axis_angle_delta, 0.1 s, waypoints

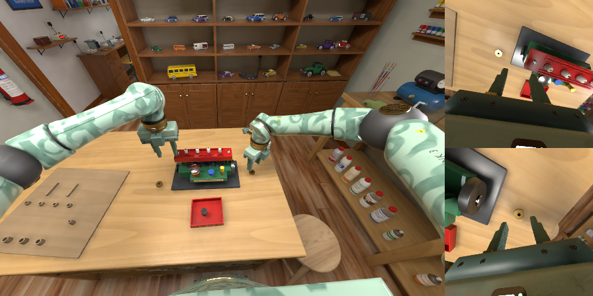R 521 -170 71, -1 0 -100, 63 -78 0, 47. L 504 170 192, 0 0 -100, 9 -100 0, 46. Base. Camera 129 -5 591, 69 -5 -72, -7 -100 0

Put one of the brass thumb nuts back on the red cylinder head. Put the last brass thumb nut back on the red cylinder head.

right position: 0.0 0.0 0.0
left position: -1.0 4.8 -3.5; rotation: 0.00 0.01 1.00 37.3
base: 0.0 0.0 0.0
